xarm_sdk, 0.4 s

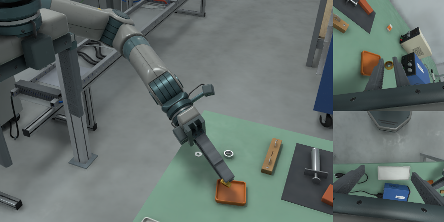R 519 55 334, 0 0 -100, 0 100 0, 128. L 687 376 63, 84 -31 -44, 24 -53 82, 24. Camera 931 -216 691, -46 67 -58, 83 56 -1
right.set_servo_cartesian([519.2, 54.7, 333.6, -179.9, -0.1, 179.9])
right.set_gripper_position(850)
left.set_servo_cartesian([687.4, 375.5, 63.0, 118.5, -21.9, 58.5])
left.set_gripper_position(160)

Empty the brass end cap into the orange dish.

right.set_servo_cartesian([519.2, 54.7, 333.6, -179.9, 0.0, 179.9])
left.set_servo_cartesian([687.7, 375.8, 58.5, 116.6, -7.8, 66.3])
left.set_gripper_position(127)
